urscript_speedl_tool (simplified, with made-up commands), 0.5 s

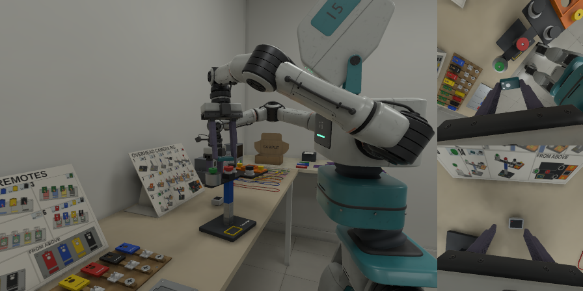R -16 310 1159, 0 100 0, 49 0 87, 77. L 19 130 818, 7 98 -20, 94 1 34, 53. Base. Camera 429, 0 12 99, 100 0 0

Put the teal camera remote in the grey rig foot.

right: speedl(in_tool([-0.001, 0.042, 0.079, -0.01, 0.01, -0.17]), a=5)
right: rq_move(101)
left: speedl(in_tool([0.000, 0.065, 0.039, 0.26, 0.00, 1.24]), a=5)
left: rq_move(169)
set_base([0.000, 0.000, 0.000])
